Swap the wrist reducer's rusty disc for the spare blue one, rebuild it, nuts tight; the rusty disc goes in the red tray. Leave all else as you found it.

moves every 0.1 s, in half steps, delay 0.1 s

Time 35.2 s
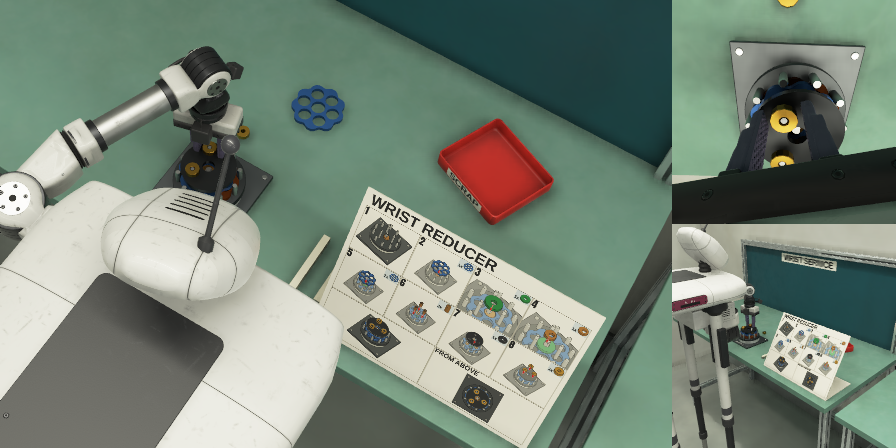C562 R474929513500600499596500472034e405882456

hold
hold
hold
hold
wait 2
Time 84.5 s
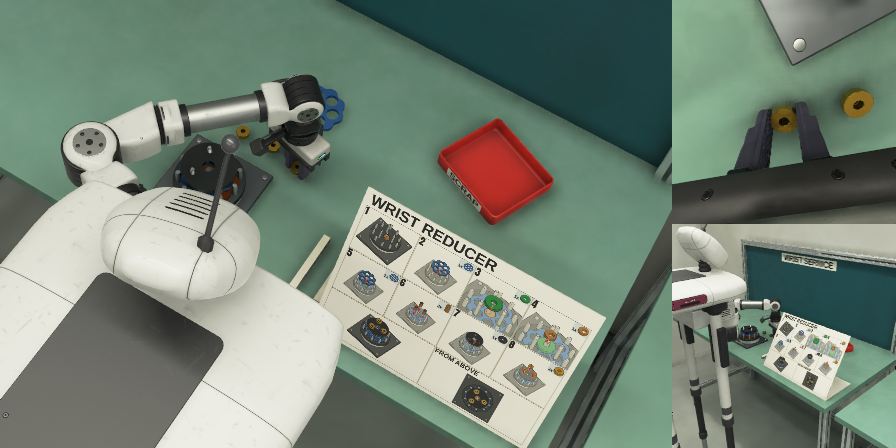C562 R514950516500600499431500573024e429891485

R500500500500498500500
hold
hold
hold
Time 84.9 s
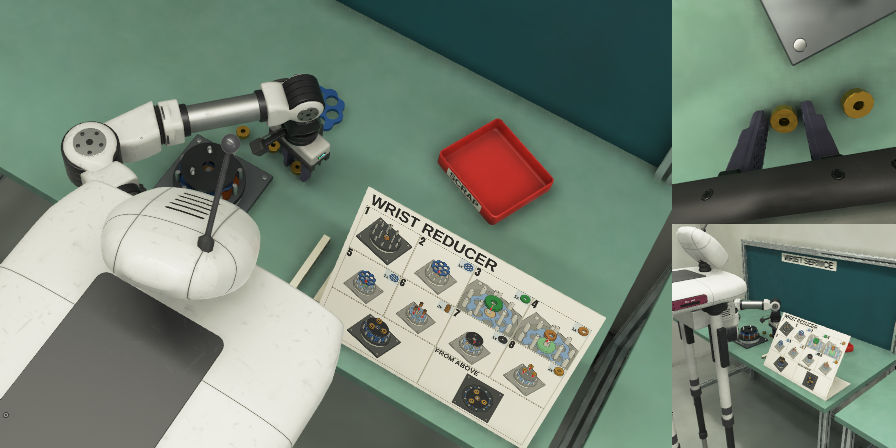C562 R514951516500600499431501572034e429891485

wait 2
R500472500500506500500
R498442499500516500540
R491418495500538500540
R479406492500562500540
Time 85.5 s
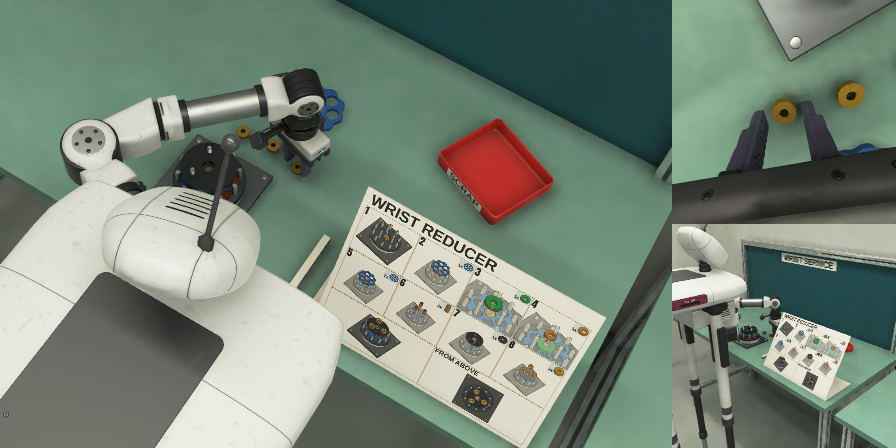C562 R514944516500600499435501576034e429888485

R456410488500578500540
R431424481500584500540e451472451
R412452474500582500540e436476432
R400476470499576502540e429478418
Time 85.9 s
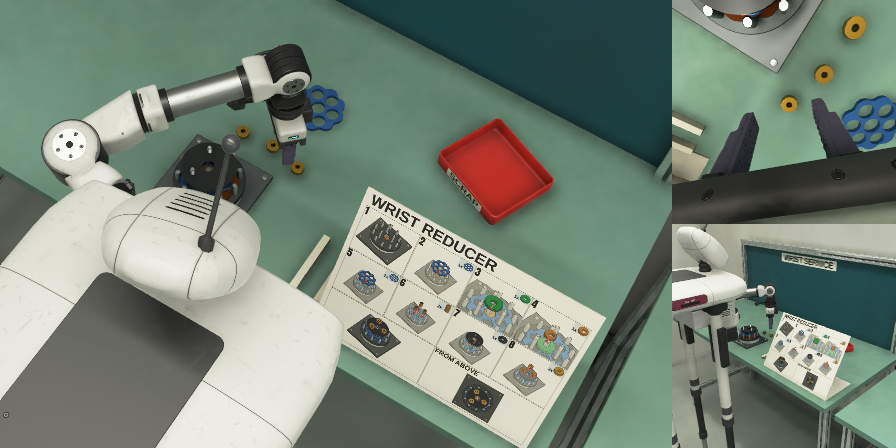C562 R507927514500600500476501597054e422880478

R394492471499570502534e429488410
R396502469498564499500e436504410
R414506474498552499500e452492418
R436504482499538502500e468488437
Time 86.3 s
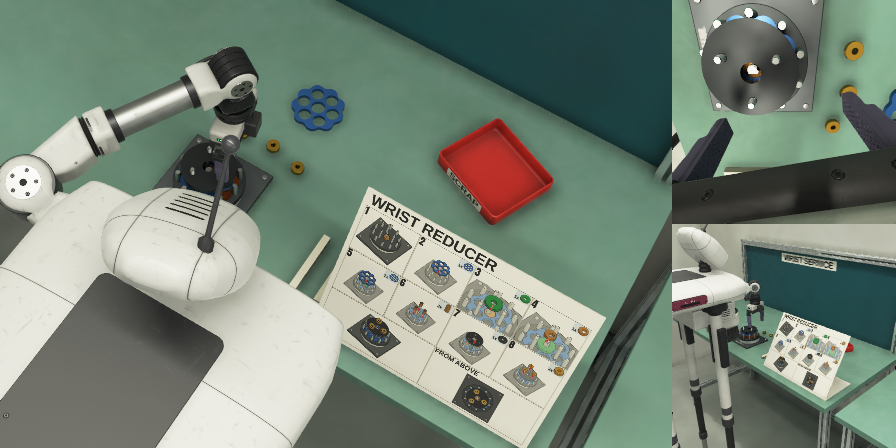C562 R483923508501600499536500593110e407879459

R467502491499520502500e486494469
R490500497
hold
hold
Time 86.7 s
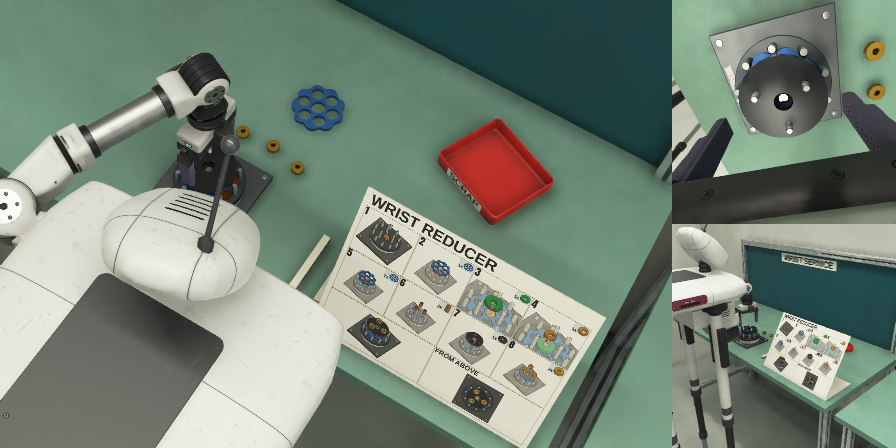C562 R474923505500600499552501585110e403877451

R500520500
R500540500
R499538502
R500526500
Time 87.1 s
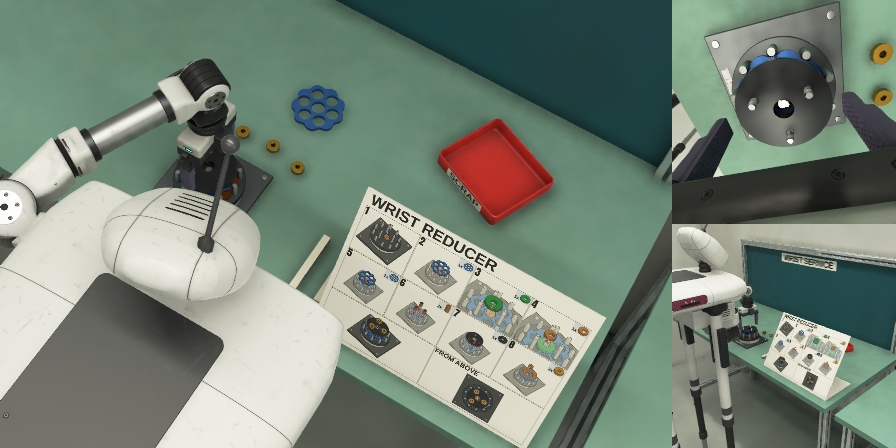C562 R474928505500600499552501586110e402879451

R500516500
R500510500
R500504500
hold
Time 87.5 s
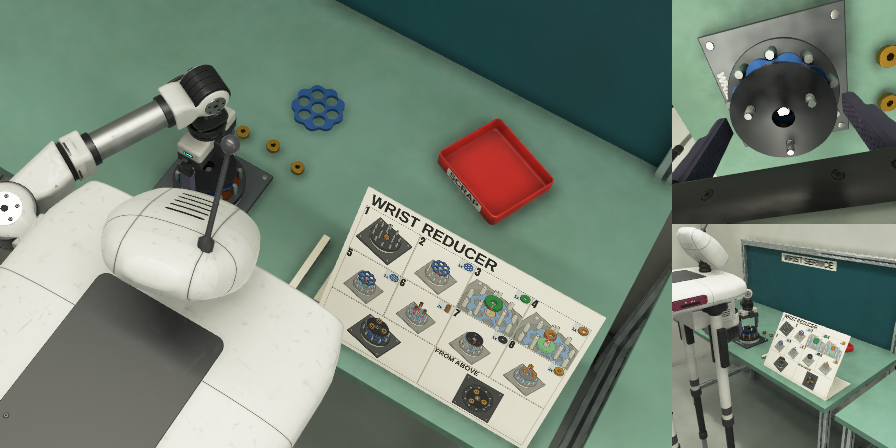C562 R474932505500600499552501586110e402881451

R500500500500500500460
R500500500500502500460
R500500500500502500460
hold
R500500500500498500490
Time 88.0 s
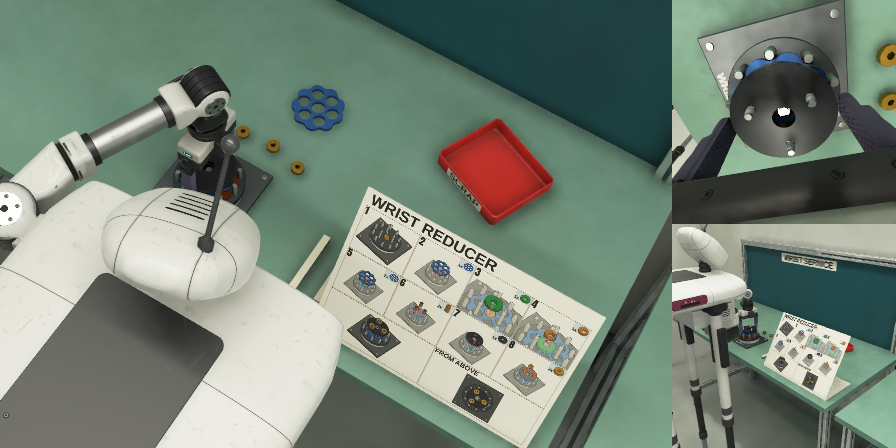C562 R474932505500600499553501585100e402881451

R500500500500498500490
R500500500500500500490
hold
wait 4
R500490500
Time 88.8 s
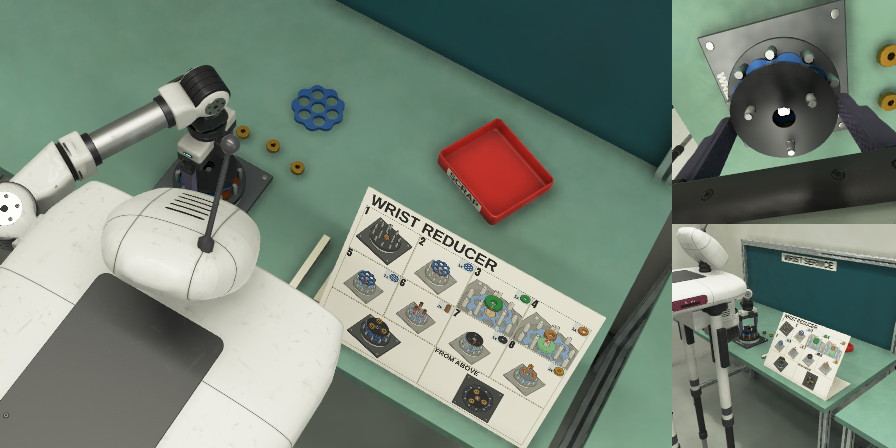C562 R474932505500600499552501585099e402881451

R500476500
R500464500
R500458500
R500470500
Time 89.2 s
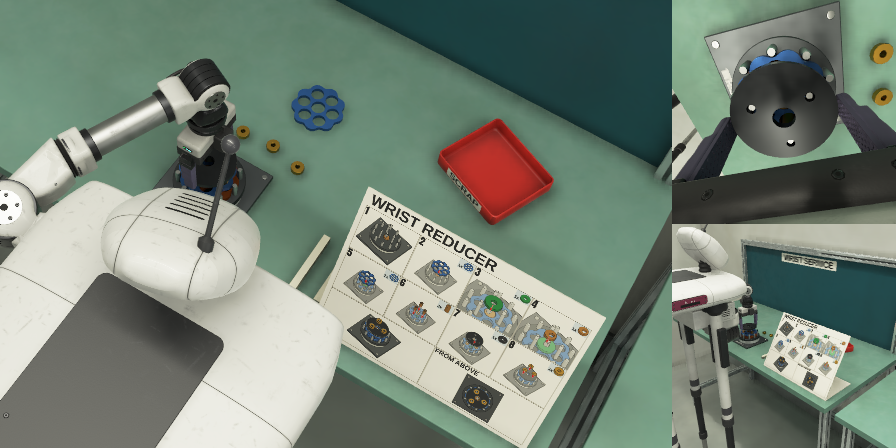C562 R474926505500600499552501585099e402879451

hold
hold
hold
R480498519
R459496543
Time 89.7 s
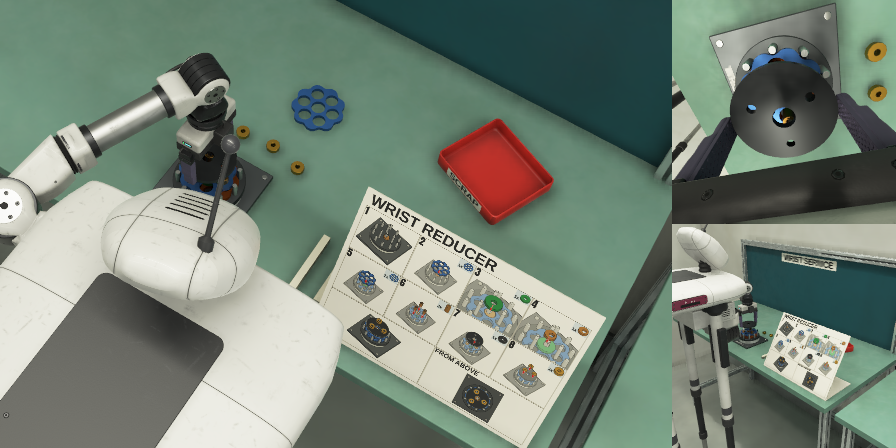C562 R474924505500600499552501585099e403877451

R441496563
R434496573
R429500576
R429508576
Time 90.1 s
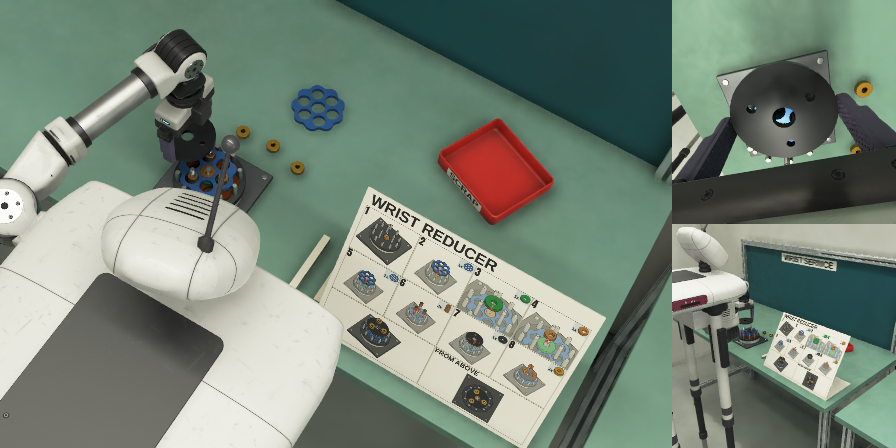C562 R465923516501600498552501585099e403879452

R435528571
R441550565
R453572549
R470586535
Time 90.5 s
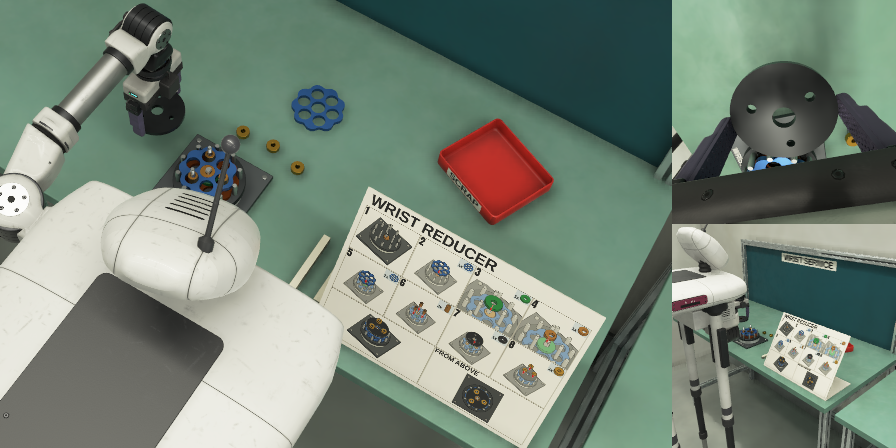C562 R449929533501600498552501585099e404883456

R485586519
R494574507
R499552502
R500532500
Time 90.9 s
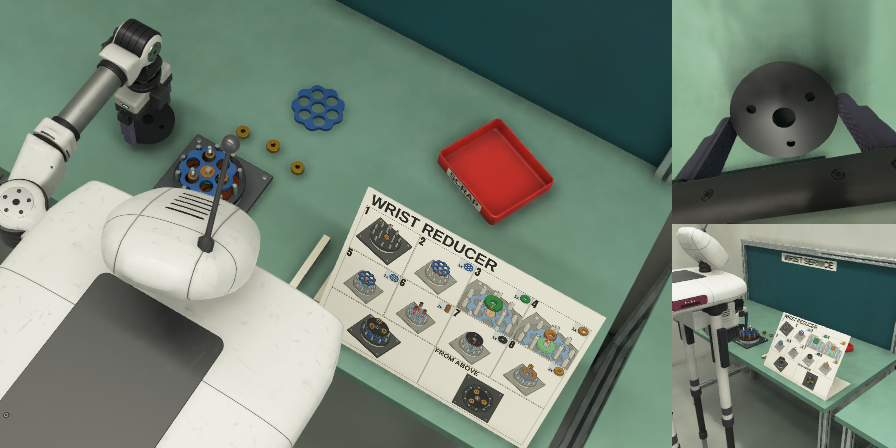C562 R444947538500600499552501585099e404891457

R500514500
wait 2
R500502500500500500511
R500500500
hold
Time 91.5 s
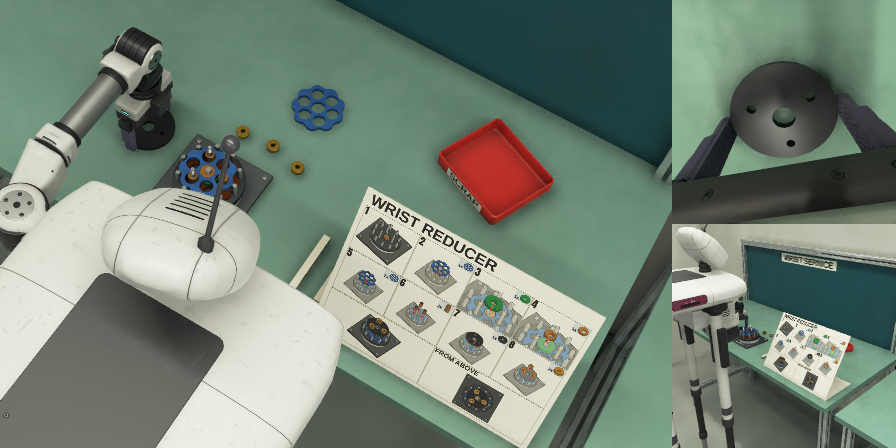C562 R444951538500600499552501585099e404893457

hold
hold
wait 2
R500470500
R502440499
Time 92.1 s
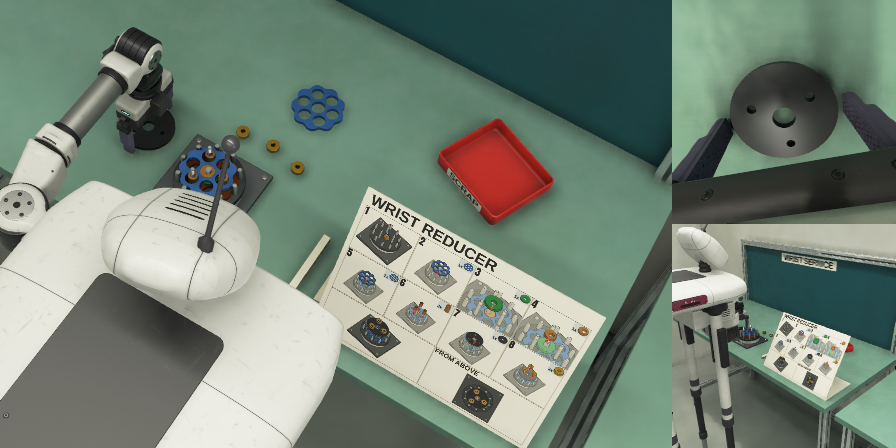C562 R444951538500600499552501585110e404893457

R509414490
R518402480
R535408462
R553428444
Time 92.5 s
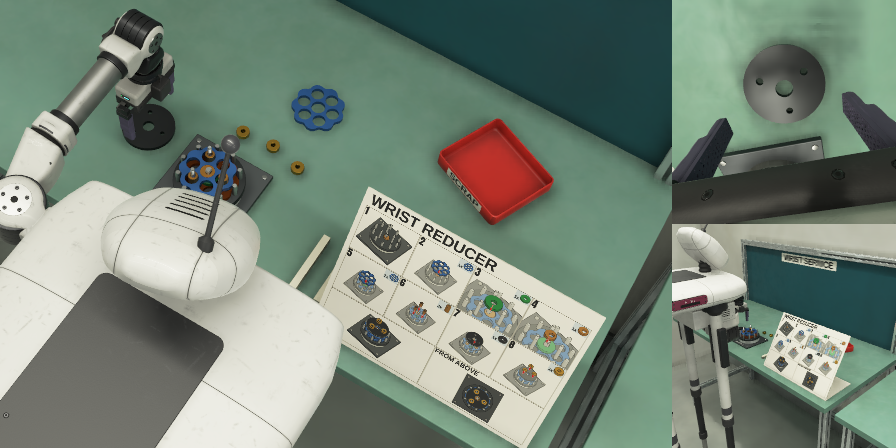C562 R446934536500600499552501585110e404884456

R565454429
R573478423
R577494417
R576502419
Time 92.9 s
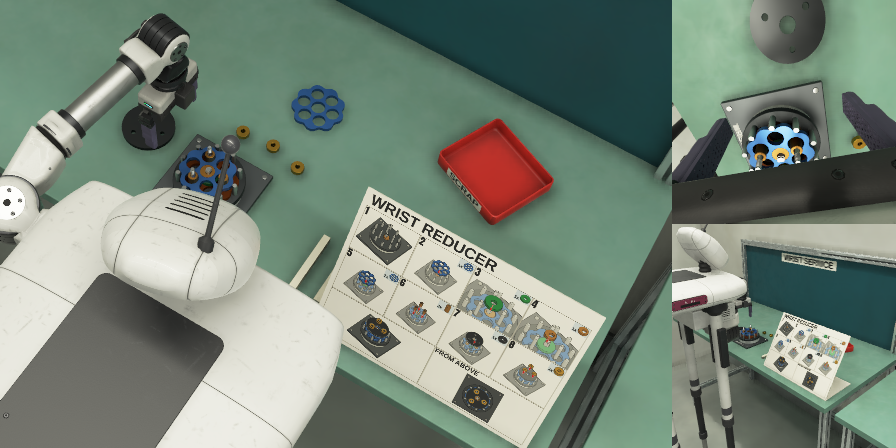C562 R459923521500600500552501585110e403878452

R565506431
R550506447
R529502471
hold
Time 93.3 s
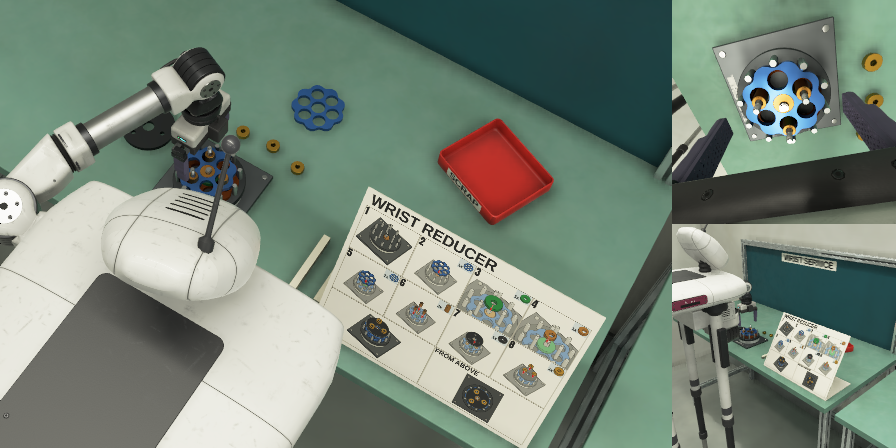C562 R473923506500600499552501585110e403876450

R502502499
hold
hold
hold
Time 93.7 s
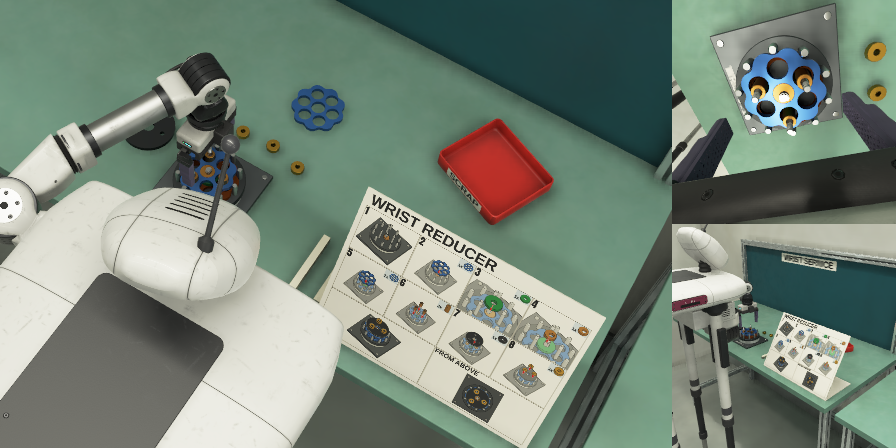C562 R474923505500600499552501585110e403876451

R500520500
R500538500
R500546500
R500546500
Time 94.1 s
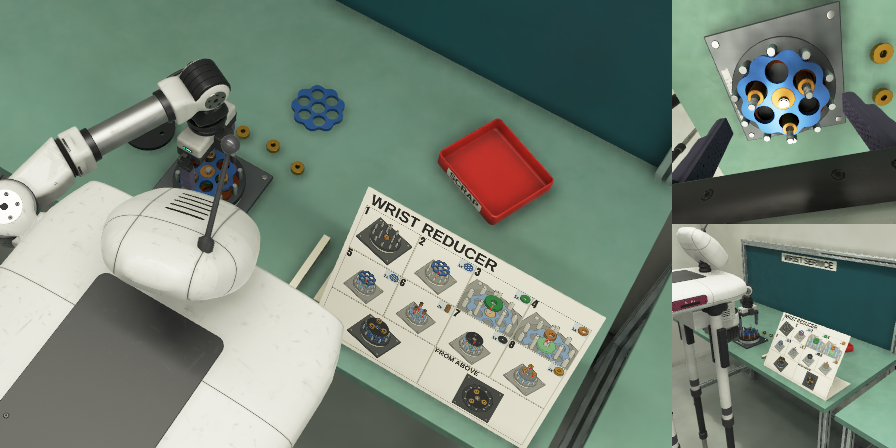C562 R474929505500600499552501585110e402878451

R500536500
R499524502
R500516500
R500510500
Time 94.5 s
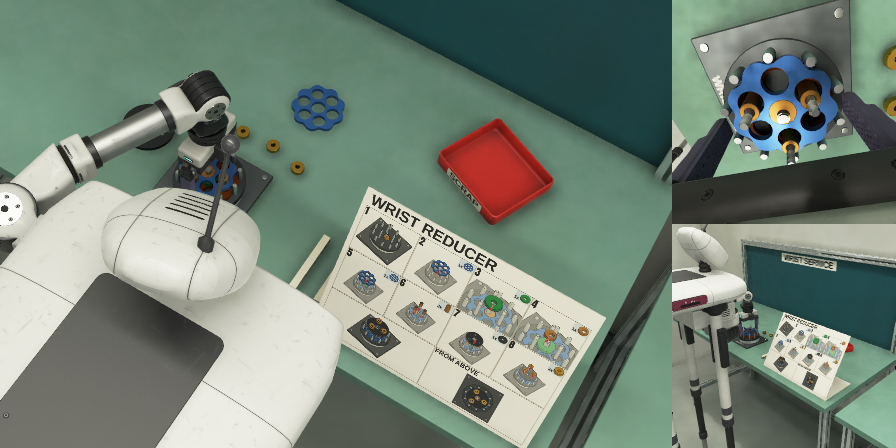C562 R474936505500600499552501585110e402882451

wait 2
R500500500500500500460
R500500500500500500460
R500500500500500500460
hold
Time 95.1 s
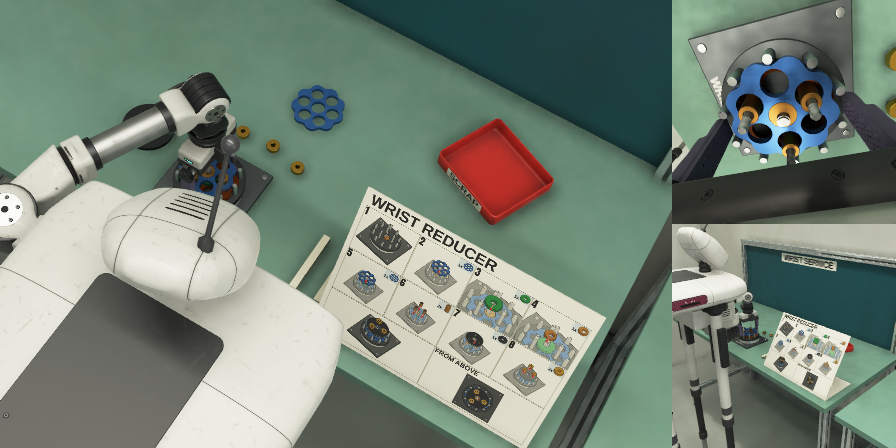C562 R474937505500600499552501585110e402883451

R500500500502500501460
R500500500502500501490
R500500500500500500490
R500500500500500500490
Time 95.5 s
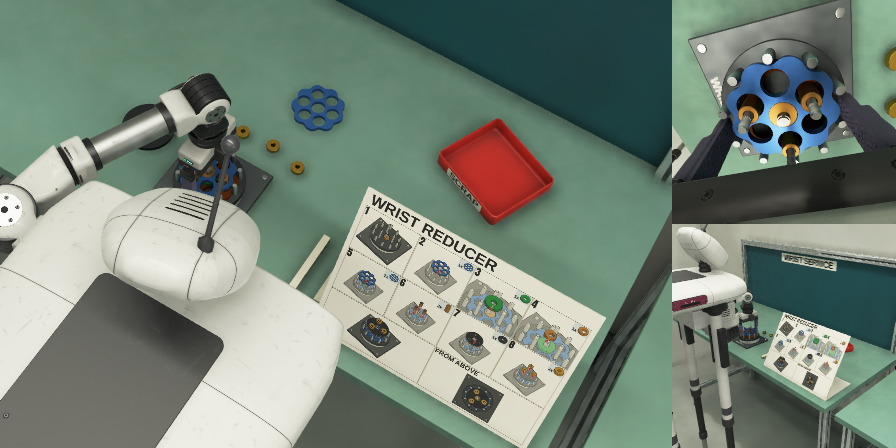C562 R474937505500600499552500585103e402883451

hold
R500500500500500500500
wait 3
R500492500
R500480500
R500464500
R500452500
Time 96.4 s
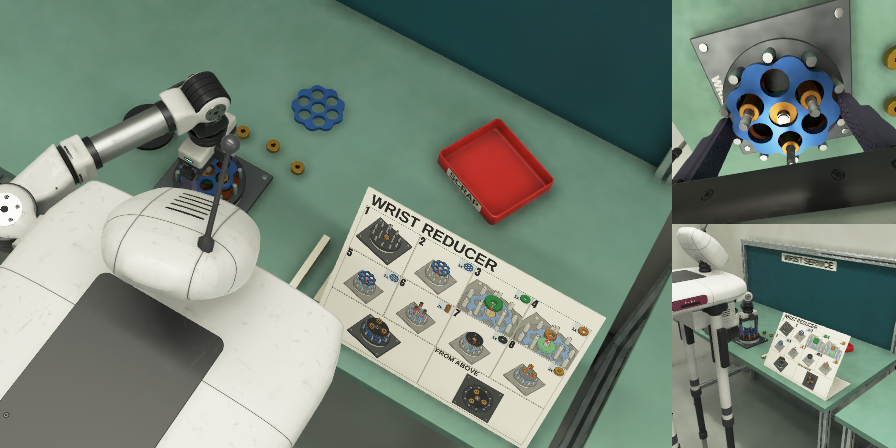C562 R474935505500600499552501585103e402882451

R500448500
R500454500
R500472500
R500490500
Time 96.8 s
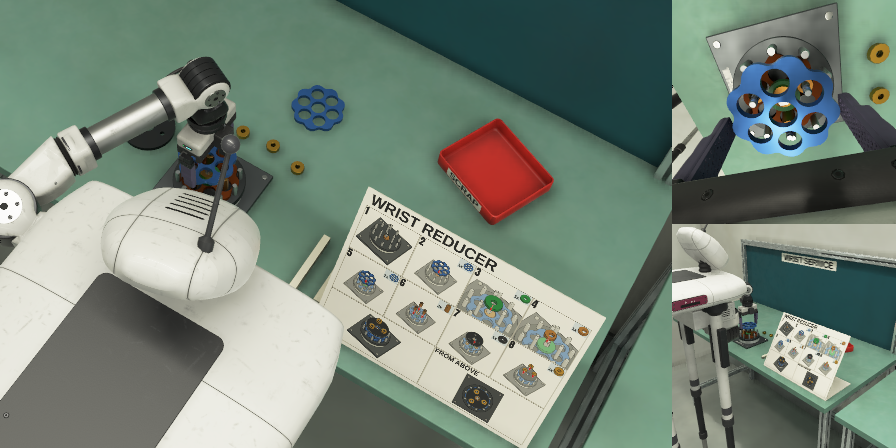C562 R474925505500600499552501585103e403877451

hold
hold
R500498531
R498496566
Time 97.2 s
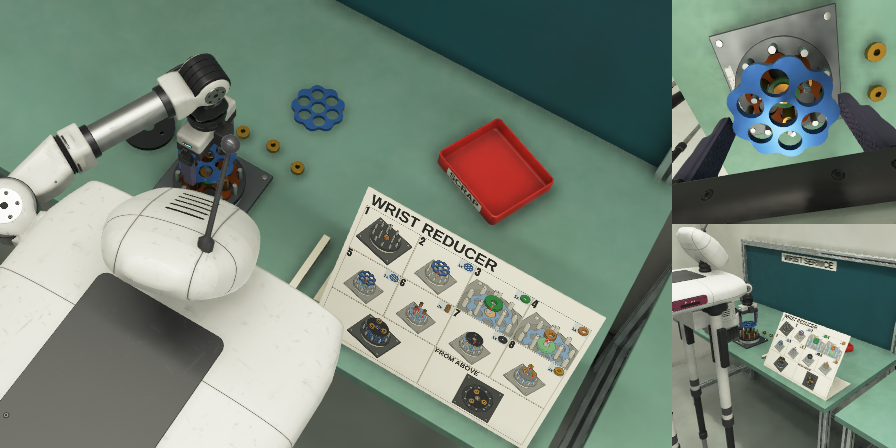C562 R474924506500600499552501585103e403877451

R499494593
R499494608
R498496613
R498502613
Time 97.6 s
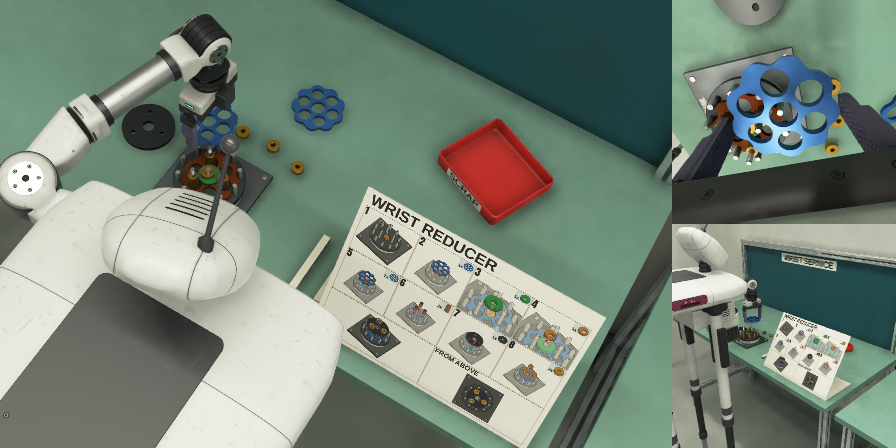C562 R474923527500600499552501585103e409876462

R499516610
R499538603
R499566585
R500588562
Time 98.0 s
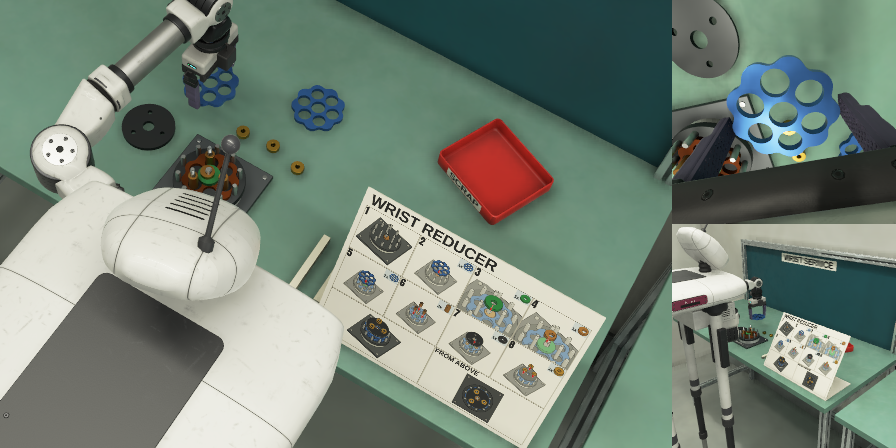C562 R474929550500600499552501585103e420879476

R499594535
R500586515
R501560504
R500536500
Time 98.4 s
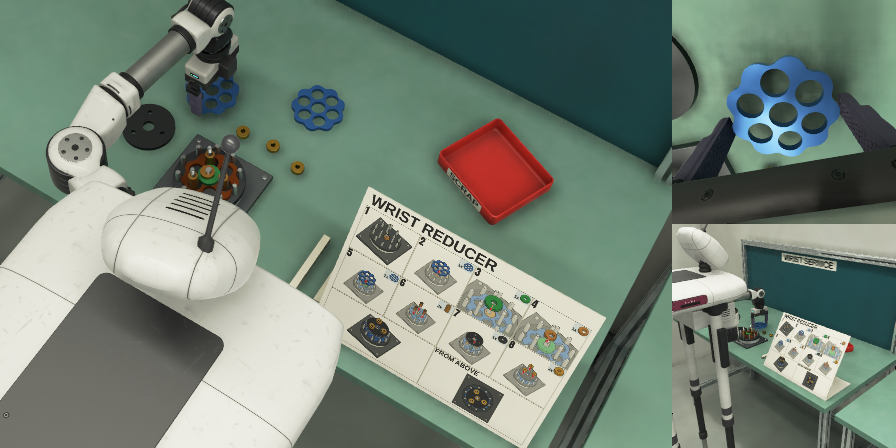C562 R474948556500600499552501585103e424888481

R501516498
hold
hold
R500502500498500499510
R500500500
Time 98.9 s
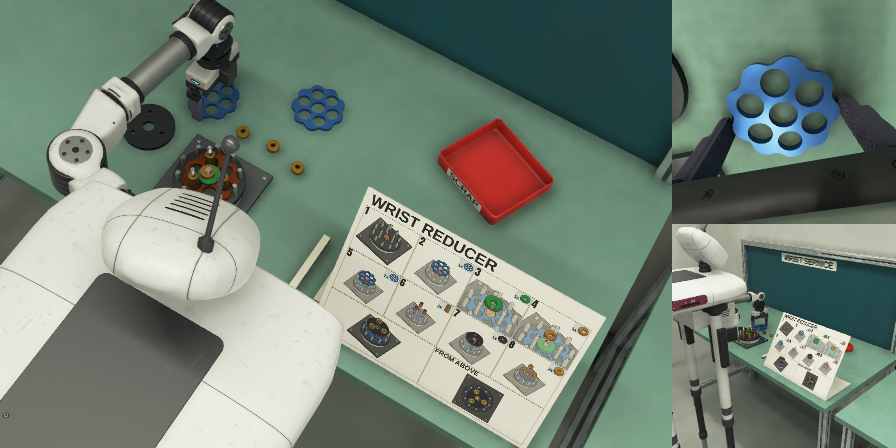C562 R474951556500600499552501585103e424891481

R500500500500500500500
hold
hold
hold
